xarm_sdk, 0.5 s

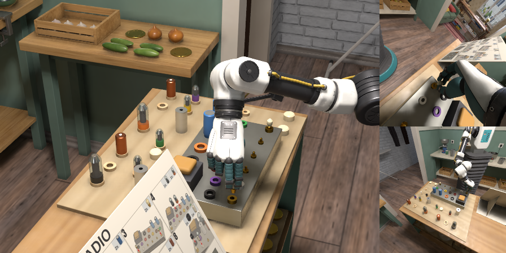R 494 -285 117, 0 0 -100, 30 95 0, 5, tips 15 36 124, 24 58 125, 7 55 125, -10 43 56, -22 42 51. Base. Camera 799 662 882, -18 -83 -53, -98 22 0
arm.set_servo_cartesian([493.9, -284.7, 117.2, -179.9, -0.2, 162.5])
arm.set_gripper_position(48)
arm.move_thumb(14.9, 36.0, 124.1)
arm.move_index(24.5, 57.7, 125.2)
arm.move_middle(6.7, 55.1, 124.9)
arm.move_ring(-10.0, 43.0, 56.1)
arm.move_little(-21.9, 42.0, 50.9)
base.move(0.0, 0.0, 0.0)

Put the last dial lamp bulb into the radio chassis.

arm.set_servo_cartesian([497.2, -283.6, 102.7, -180.1, -0.3, 162.5])
arm.set_gripper_position(0)
arm.move_thumb(16.6, 48.9, 119.9)
arm.move_index(22.2, 49.2, 122.3)
arm.move_middle(6.4, 51.3, 123.4)
arm.move_ring(-10.2, 42.5, 55.8)
arm.move_little(-21.5, 42.0, 50.8)
base.move(0.0, 0.2, 0.0)
